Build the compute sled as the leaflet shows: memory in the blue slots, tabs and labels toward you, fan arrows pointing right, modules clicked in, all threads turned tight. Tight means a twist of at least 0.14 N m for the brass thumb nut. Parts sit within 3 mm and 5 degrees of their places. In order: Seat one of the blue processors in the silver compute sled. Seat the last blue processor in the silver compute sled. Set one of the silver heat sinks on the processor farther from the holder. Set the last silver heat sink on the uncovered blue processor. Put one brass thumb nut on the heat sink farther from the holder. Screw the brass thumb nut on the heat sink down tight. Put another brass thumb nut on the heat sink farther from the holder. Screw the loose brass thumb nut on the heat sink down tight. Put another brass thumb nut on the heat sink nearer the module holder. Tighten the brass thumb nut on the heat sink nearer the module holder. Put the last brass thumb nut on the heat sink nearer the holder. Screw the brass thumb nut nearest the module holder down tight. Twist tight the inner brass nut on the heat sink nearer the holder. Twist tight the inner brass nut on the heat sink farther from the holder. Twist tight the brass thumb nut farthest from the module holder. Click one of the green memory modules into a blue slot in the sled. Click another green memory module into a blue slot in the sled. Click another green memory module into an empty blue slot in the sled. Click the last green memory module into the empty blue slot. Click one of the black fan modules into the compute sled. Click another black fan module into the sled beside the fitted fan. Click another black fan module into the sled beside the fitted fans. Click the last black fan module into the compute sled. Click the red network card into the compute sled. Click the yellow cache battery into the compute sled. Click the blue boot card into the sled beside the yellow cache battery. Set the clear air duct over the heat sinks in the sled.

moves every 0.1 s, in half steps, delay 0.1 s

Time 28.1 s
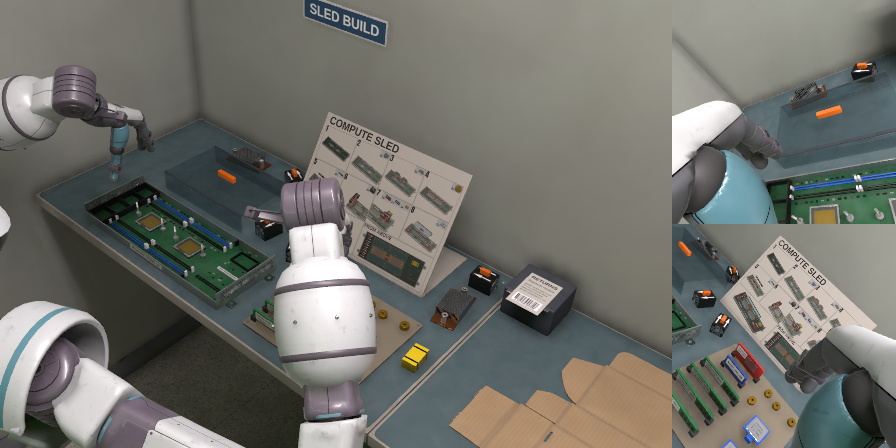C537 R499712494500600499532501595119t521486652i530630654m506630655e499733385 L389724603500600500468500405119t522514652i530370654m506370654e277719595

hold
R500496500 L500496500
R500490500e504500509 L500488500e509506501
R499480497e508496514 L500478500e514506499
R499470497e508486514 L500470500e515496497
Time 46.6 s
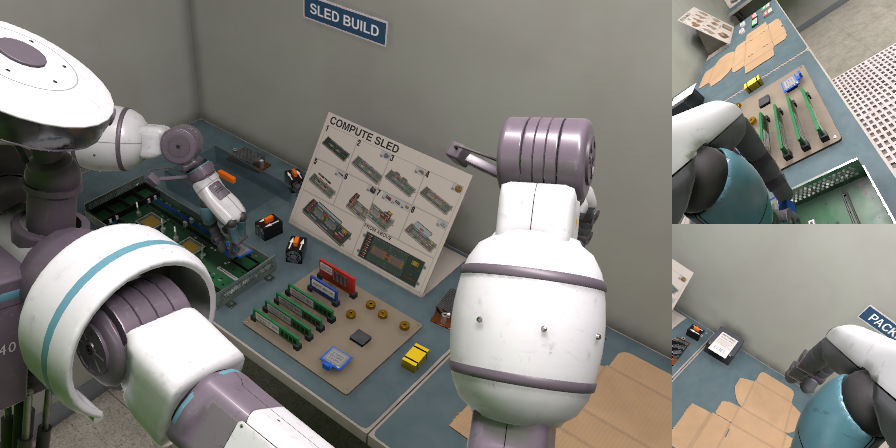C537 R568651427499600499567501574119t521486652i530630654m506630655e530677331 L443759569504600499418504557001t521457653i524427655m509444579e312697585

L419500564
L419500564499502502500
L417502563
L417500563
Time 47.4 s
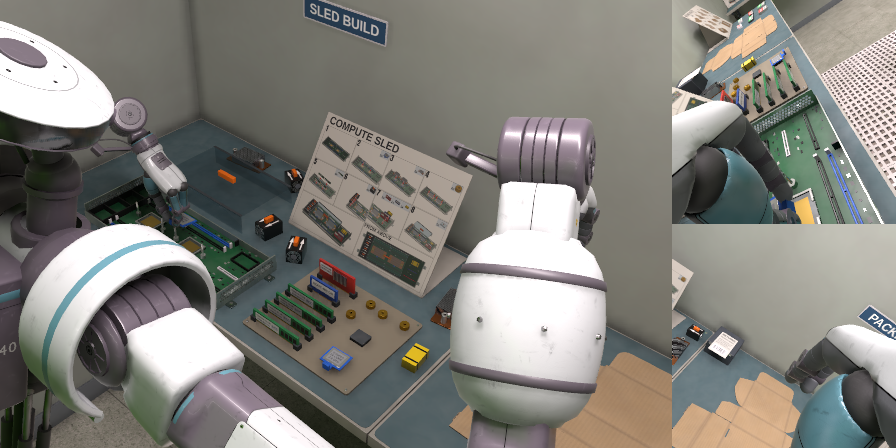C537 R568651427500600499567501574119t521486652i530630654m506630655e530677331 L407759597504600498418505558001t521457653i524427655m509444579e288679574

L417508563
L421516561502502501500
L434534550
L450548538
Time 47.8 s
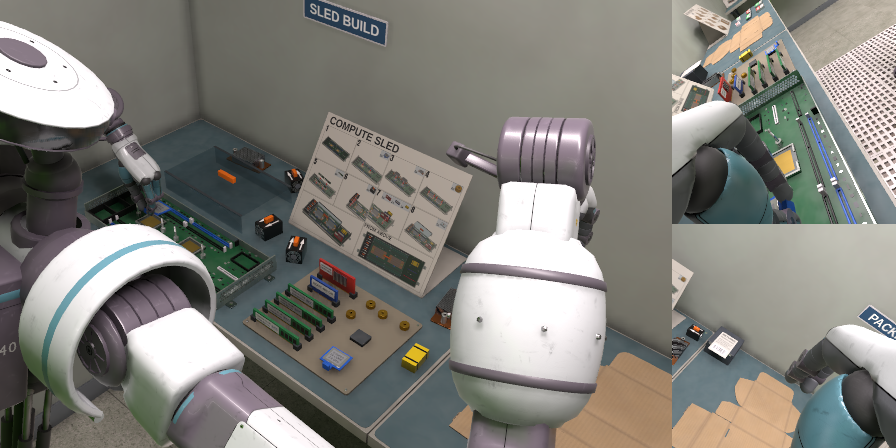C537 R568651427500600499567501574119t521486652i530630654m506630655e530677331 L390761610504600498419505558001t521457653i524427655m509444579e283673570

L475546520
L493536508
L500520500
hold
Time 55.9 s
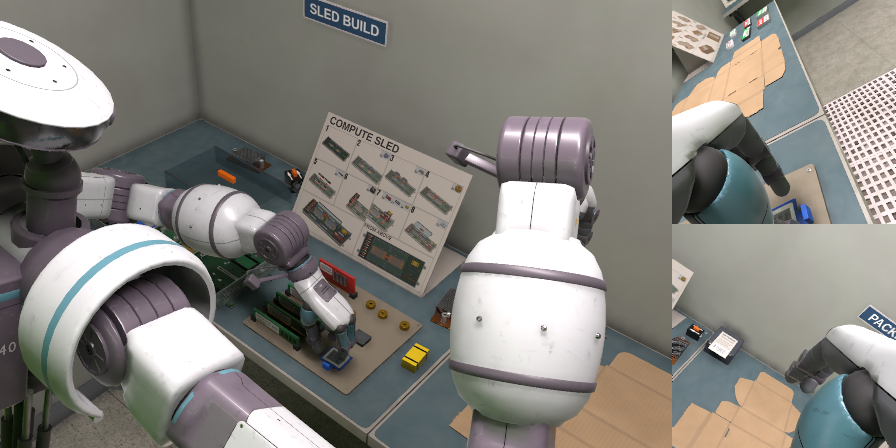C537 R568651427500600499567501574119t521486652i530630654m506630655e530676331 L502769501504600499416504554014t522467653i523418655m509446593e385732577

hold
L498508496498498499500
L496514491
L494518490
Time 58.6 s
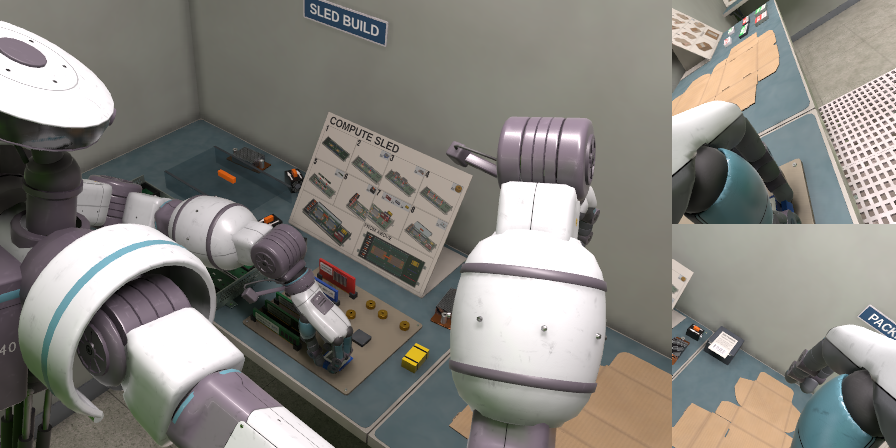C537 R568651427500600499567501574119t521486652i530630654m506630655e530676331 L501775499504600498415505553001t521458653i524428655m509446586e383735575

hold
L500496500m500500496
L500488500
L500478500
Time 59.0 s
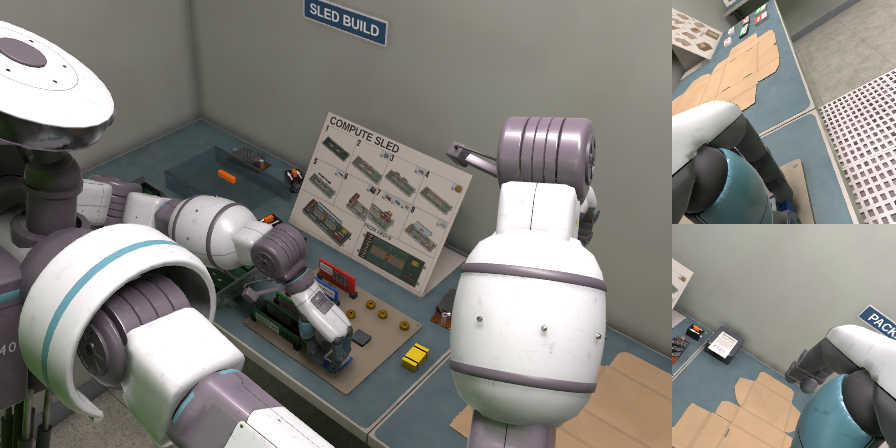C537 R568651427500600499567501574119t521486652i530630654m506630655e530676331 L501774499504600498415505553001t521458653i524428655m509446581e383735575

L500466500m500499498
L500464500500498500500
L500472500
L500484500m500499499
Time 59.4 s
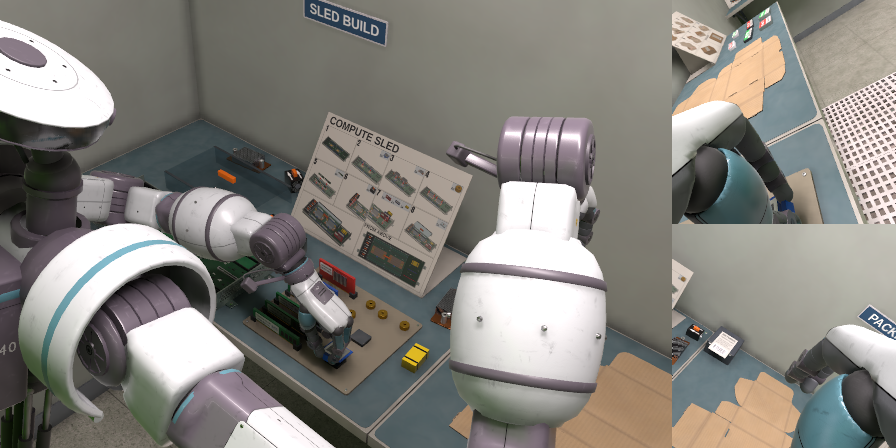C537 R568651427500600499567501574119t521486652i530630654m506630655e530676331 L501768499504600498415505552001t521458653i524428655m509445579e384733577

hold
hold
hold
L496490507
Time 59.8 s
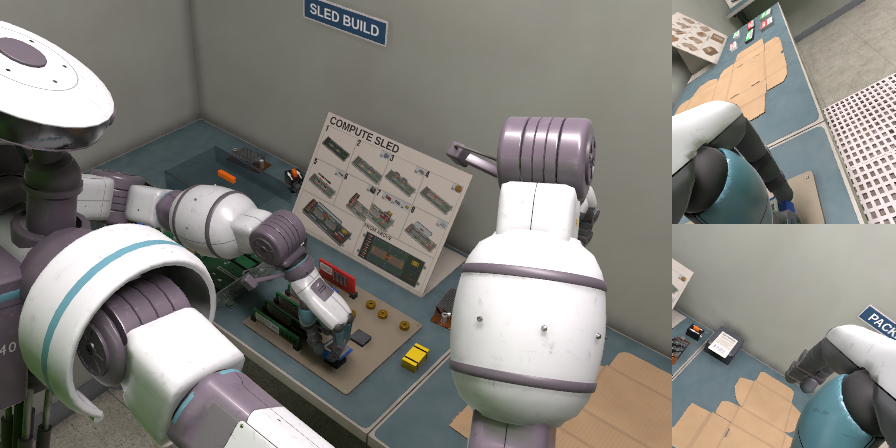C537 R568651427500600499567501574119t521486652i530630654m506630655e530676331 L501767499504600498415505552002t521458653i524428655m509444579e385733577

L489482519
L477484540500502500500
L463492560e441470530
L454494575e424466532
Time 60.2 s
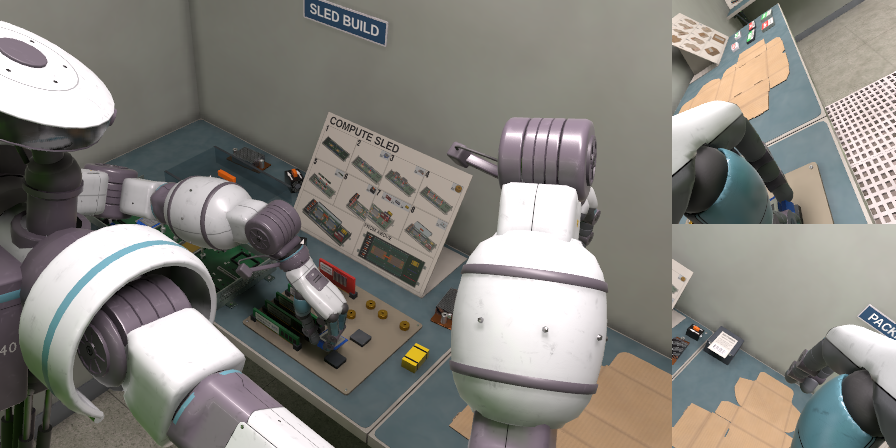C537 R568651427499600499567501574119t521486652i530630654m506630655e530676331 L498764505504600498415505553002t521458653i524428655m509444579e381730579

L448496586e416464530
L445498586500502500500
L445498586
L445498586499502502500
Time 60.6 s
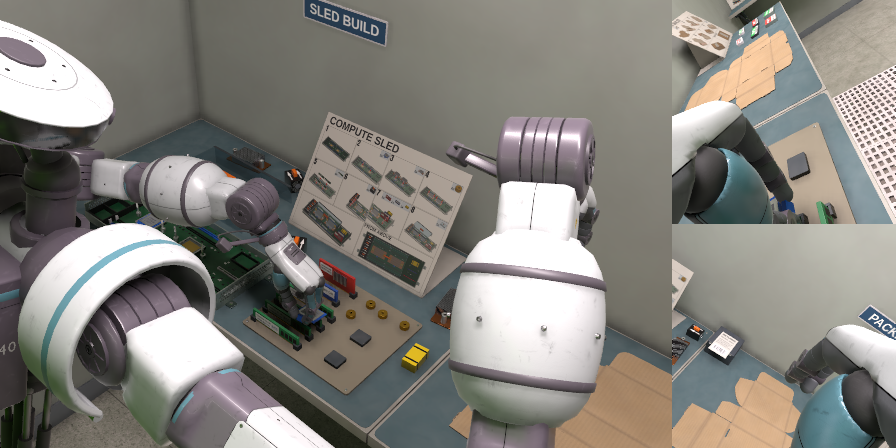C537 R568651427500600499567501574119t521486652i530630654m506630655e530676331 L485763525505600498416505554002t521458653i524428655m509444579e358720587

L444498585499502502500
L443498583
L440498581
L434498578501502503500
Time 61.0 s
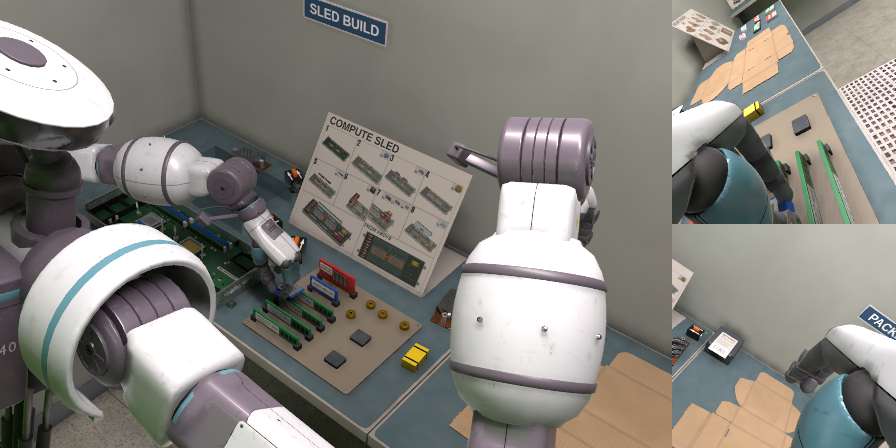C537 R568651427499600499567501574119t521486652i530630654m506630655e530676331 L474763541505600498417505555002t521458653i524428655m509444579e345715588

L430498573t503486496i502513496e421456501
L428496572500502500500
L425498570500502500500
L423498566
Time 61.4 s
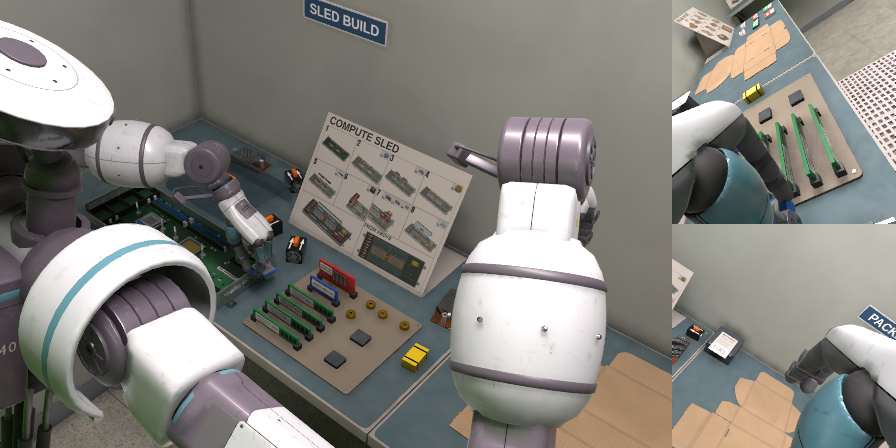C537 R568651427499600499567501574119t521486652i530630654m506630655e530676331 L458762557505600498417505556002t522458653i524427655m509444579e327706588

L420498562499502502500
L418498559
L415498555502502501500
L414498552
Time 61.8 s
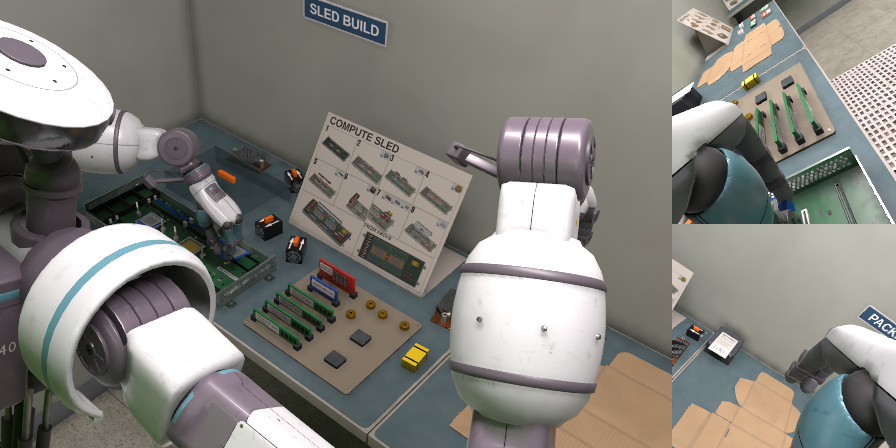C537 R568651427499600499567501574119t521486652i530630654m506630655e530676331 L441761570505600497418505557002t522458653i524427655m509444579e310697584

L413498554e438450476
L413502554499502502500e444448477
L417510551
L431524543
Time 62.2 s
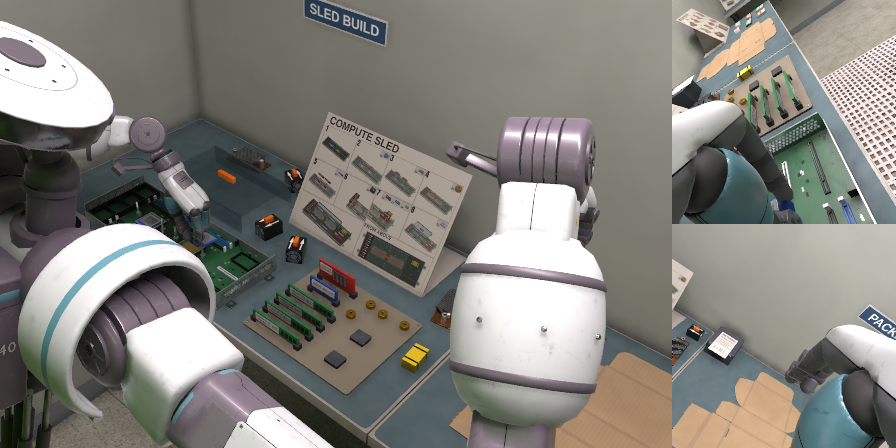C537 R568651427500600499567501574119t521486652i530630654m506630655e530676331 L420762583505600498419505558002t522458653i524427655m509444579e293684577

L448538534
L473540519
L490534506
L500518500502502501500
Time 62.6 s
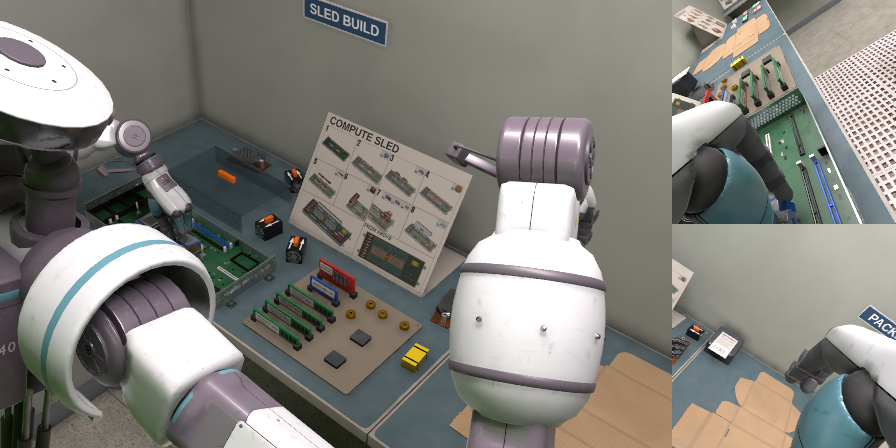C537 R568651427500600499567501574119t521486652i530630654m506630655e530676331 L412769588504600497419505558002t522458653i524427655m509444579e290683575

hold
hold
hold
L500502500
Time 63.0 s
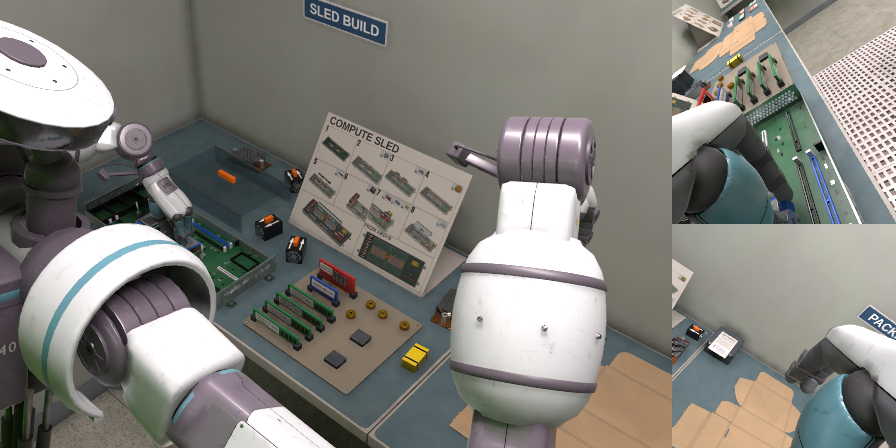C537 R568651427500600499567501574119t521486652i530630654m506630655e530676331 L412770588504600498419504559002t522458653i524427655m509444579e290684575

L502506501501500503500
L503508502501502503500
L503510502
L500510500
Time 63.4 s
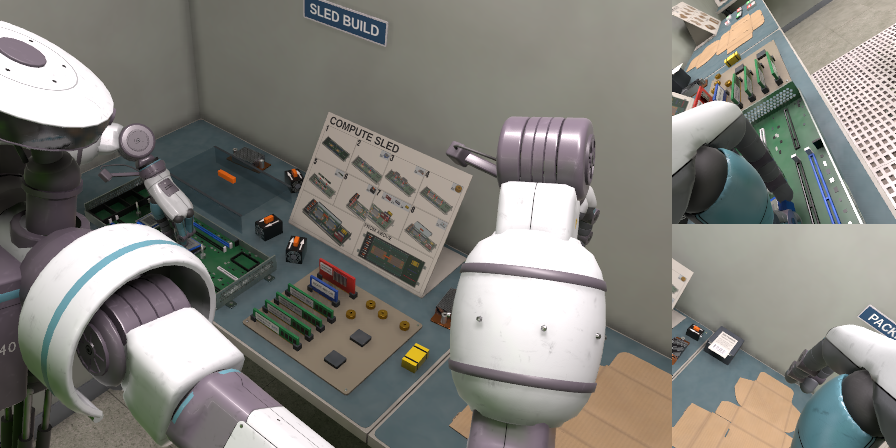C537 R568651427500600499567501574119t521486652i530630654m506630655e530676331 L413772588503600498420503560002t522458653i524427655m509444579e291685575

L498510499
L499508502
L500508500
L500508500
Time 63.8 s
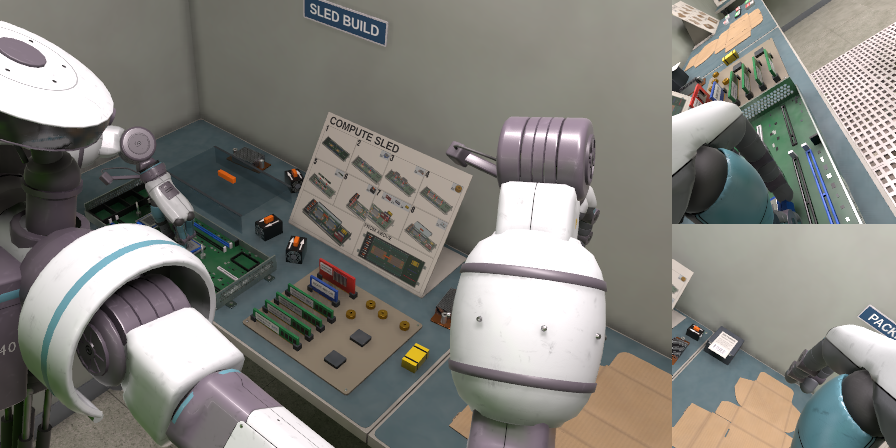C537 R568651427500600499567501574119t521486652i530630654m506630655e530676331 L413774588503600498420503560002t522458653i524427655m509444579e292686576

L500506500
L500504500
L500504500
L500504500
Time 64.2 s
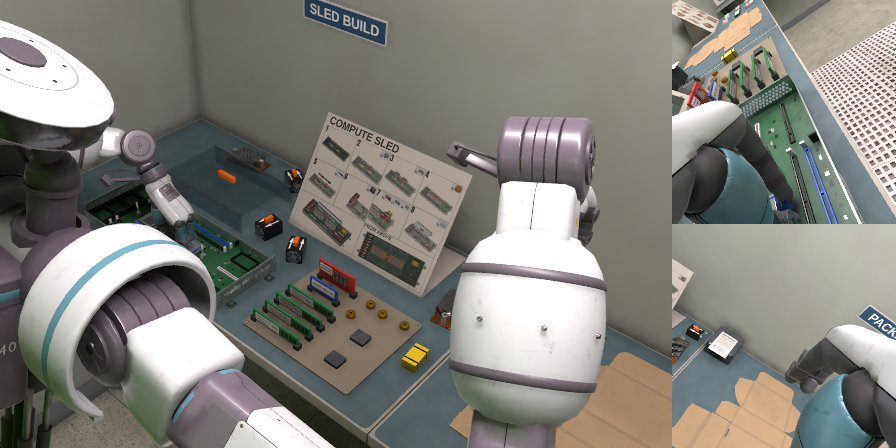C537 R568651427500600499567501574119t521486652i530630654m506630655e530676331 L413775588503600498420503560002t522458653i524427655m509444579e292686576

hold
L500502500
hold
hold
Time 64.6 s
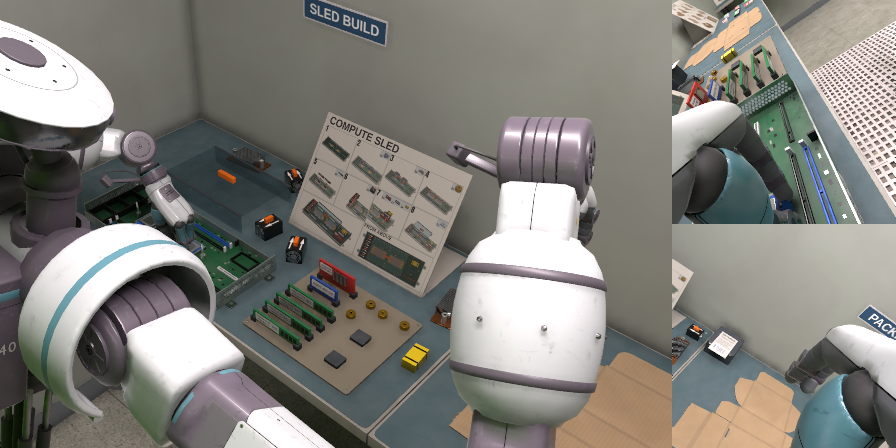C537 R568651427500600499567501574119t521486652i530630654m506630655e530676331 L413776588503600498420503560002t522458653i524427655m509444579e292687576

hold
Lt501493498i501507498
Lt500501500i500501500
Li500499500
hold
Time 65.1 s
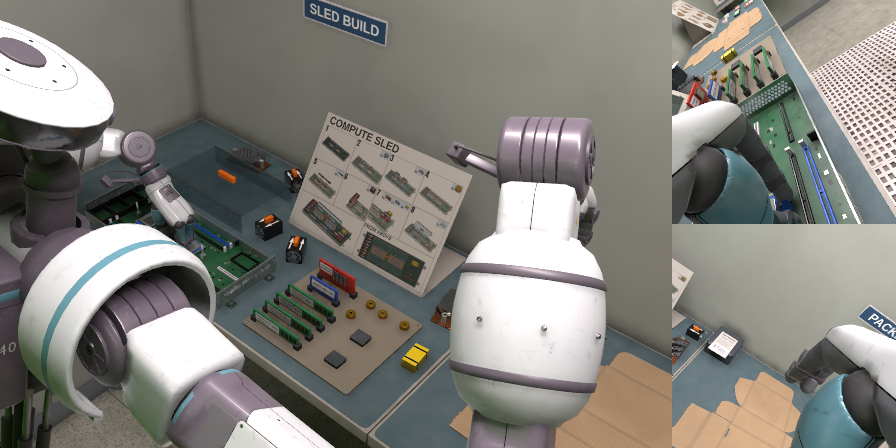C537 R568651427500600499567501574119t521486652i530630654m506630655e530676331 L413776588503600498420503560003t522459653i524427655m509444579e292687576

Lt500501500i500499500
Li500499500
Lt500505500i499495500m500500501
Lt500507500i499491499m500500502
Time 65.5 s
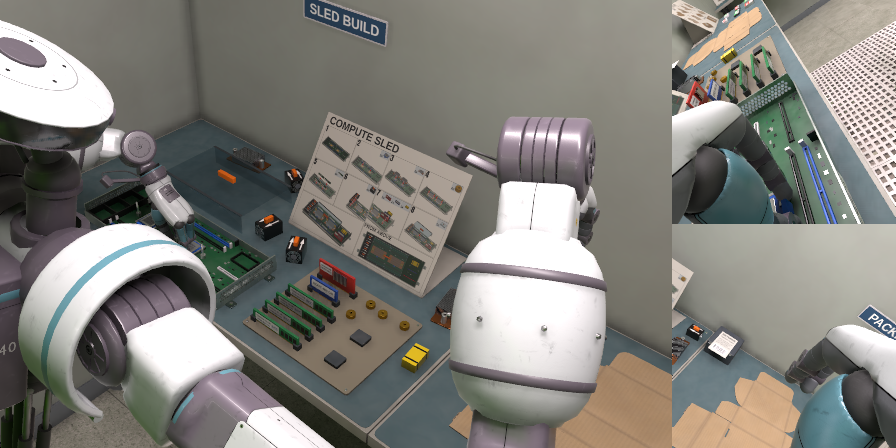C537 R568651427500600499567501574119t521486652i530630654m506630655e530676331 L413776588503600498420503560006t522461653i524425655m509444579e292687576

Lt500505500i499493500m500501509
Li499494500m500501506
Lm500501509
Li499497500m500500507
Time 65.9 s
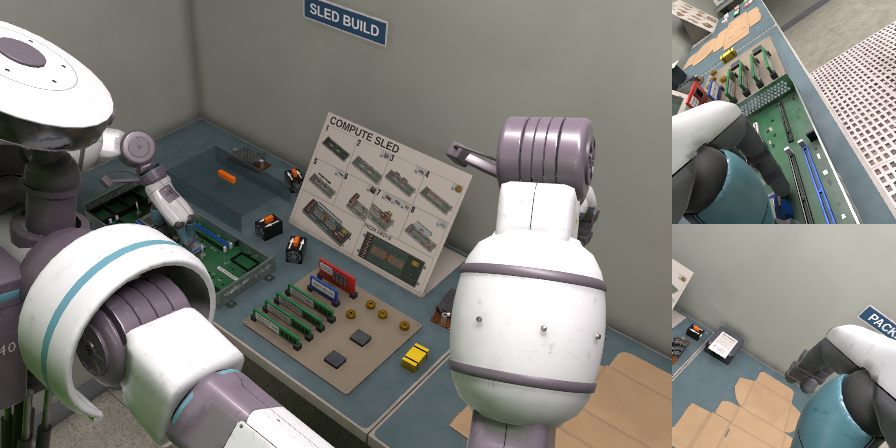C537 R568651427500600499567501574119t521486652i530630654m506630655e530676331 L413776588503600498420503560014t522466653i523418654m509446586e292687576

hold
hold
L502492501t500503500i499494501
L502482501
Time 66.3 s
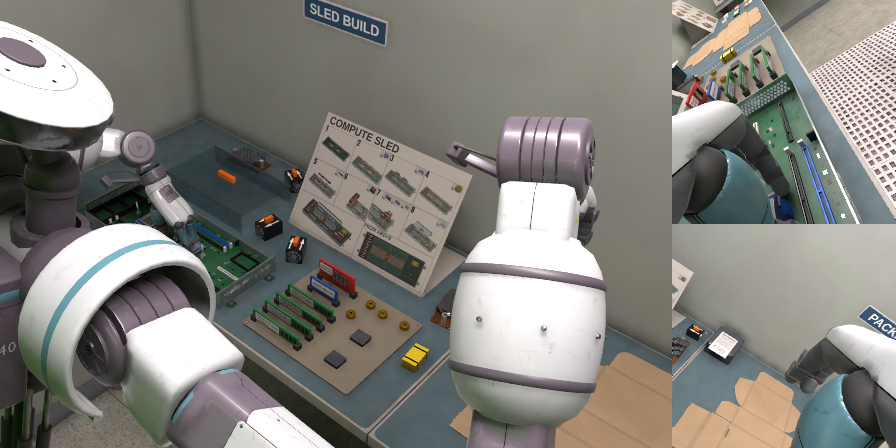C537 R568651427500600499567501574119t521486652i530630654m506630655e530676331 L413776588503600498420503560015t522467653i523417654m509446592e292687576

L502466501
L500458500i500501500
L500462500
L500476500
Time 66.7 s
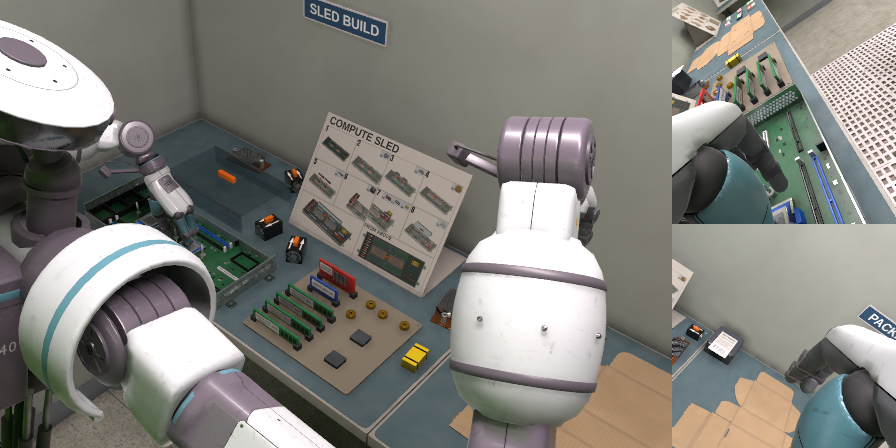C537 R568651427500600499567501574119t521486652i530630654m506630655e530676331 L413768588503600499420503560020t521469653i522413655m509446592e291684575

L500490500
Li500501500
hold
hold
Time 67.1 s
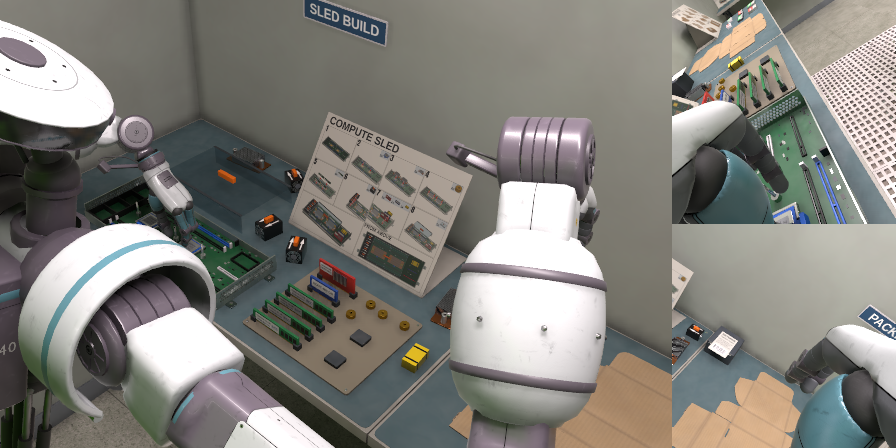C537 R568651427500600499567501574119t521486652i530630654m506630655e530676331 L413766588503600498420503560019t521469653i523414655m509446592e290683575

L502484501t500501500i500499499
L501468505500496500500t500505500i499495499
L504452516500486500500t500508500i499492500
L508446530500478500500t500510500i499490500
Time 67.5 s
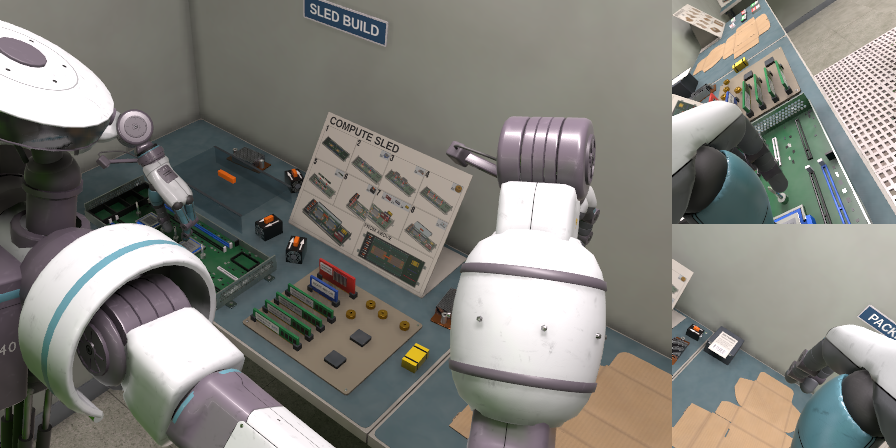C537 R568651427500600499567501574119t521486652i530630654m506630655e530676331 L413762589503600498418503558023t521472653i522412654m509446592e290682575

L512456539500472500500t500511500i499489500
L513472545500466500500t500512500i500489500
L516484548500464500500t500512500i500489500
L514490547500464500500t500511500i500489500
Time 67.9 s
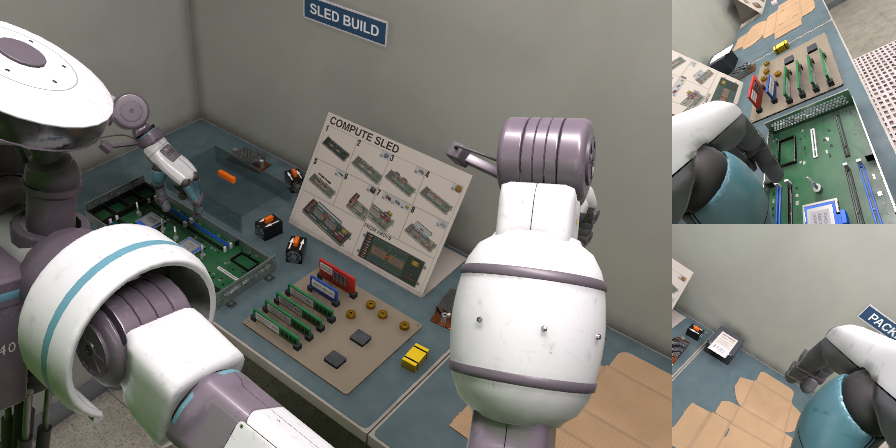C537 R568651427500600499567501574119t521486652i530630654m506630655e530676331 L416753598503600499407503538043t521486653i521398655m509446592e288679574

L514496547502464501500t500509500i500491500
L513498549503464499500
L514500547503464499500
L514502547502464501500e506496506
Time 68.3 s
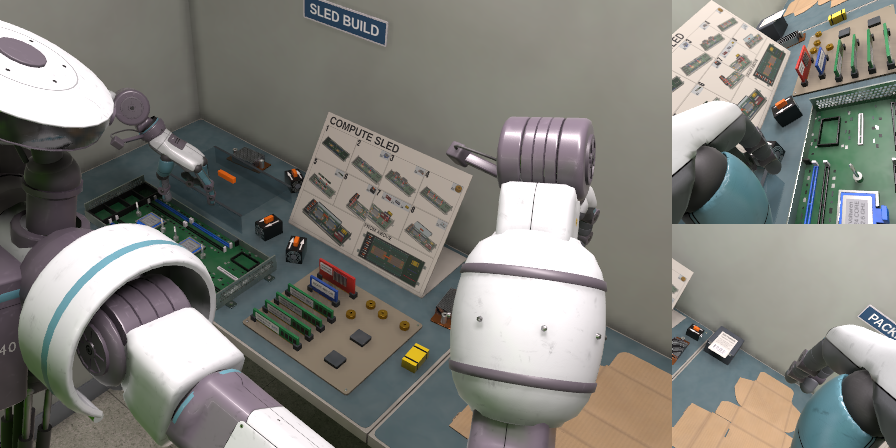C537 R568651427500600499567501574119t521486652i530630654m506630655e530676331 L419752610502600500400502508059t521496653i521387655m509446592e289679575

L515502546500464500500
L514500547501464498500
L514502547503464499500
L514500547502464501500
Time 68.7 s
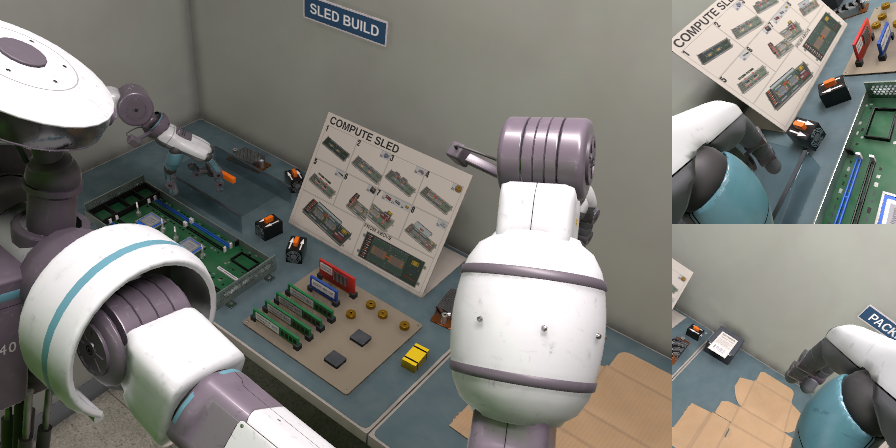C537 R568651427500600499567501574119t521486652i530630654m506630655e530676331 L422752619502600500401502484059t521496653i521387655m509446592e291679576

L514500547502464501500
L514500547502464501500
L514502547502464501500
L514502547502464501500
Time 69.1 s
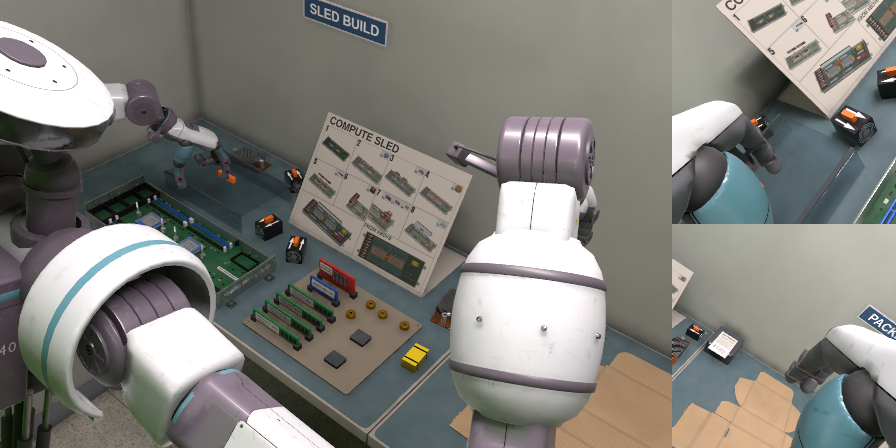C537 R568651427500600499567501574119t521486652i530630654m506630655e530676331 L425752629502600500409501458059t521496653i521387655m509446592e294682578

L515502546502464501500
L514500547502464501500
L514500547502464501500
L514502547502464501500
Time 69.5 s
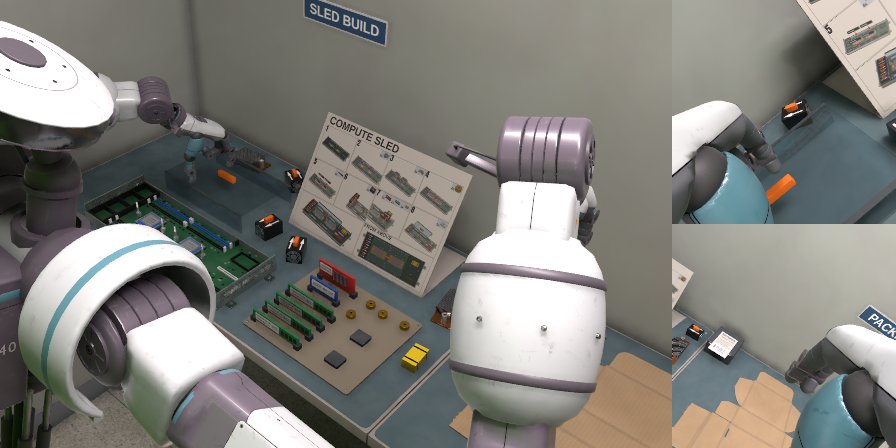C537 R568651427500600499567501574119t521486652i530630654m506630655e530676331 L428752641501600500426501432059t521496653i521387655m509446592e302687582

L514502547502464501500
L514500547503464502500
L516500548503464502500
L516502548502464501500e547518518
